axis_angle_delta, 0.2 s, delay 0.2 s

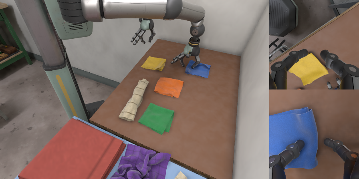R 663 -195 818, 0 -2 -100, -71 70 -1, 38, tips 0 -28 144, 23 101 131, 0 27 147, -23 101 131. L 475 59 898, 1 -5 -100, 100 10 0, 24, tips 0 22 145, 23 -103 129, 0 -20 147, -23 -103 129. Base. Camera 87 -892 1429, 21 68 -70, 95 -31 -2

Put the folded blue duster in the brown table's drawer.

right position: 0.6 -0.6 -0.2; rotation: 0.66 0.75 -0.04 0.3; gripper: 2.5; thumb: 0.0 0.6 0.1; index: 0.0 0.2 -0.2; middle: 0.0 -0.8 0.0; ring: 0.0 0.2 -0.2
left position: 0.0 0.0 0.0; gripper: 2.3; thumb: 0.0 0.0 0.0; index: 0.0 0.0 0.0; middle: 0.0 0.0 0.0; ring: 0.0 0.0 0.1
base: 0.0 0.0 0.0
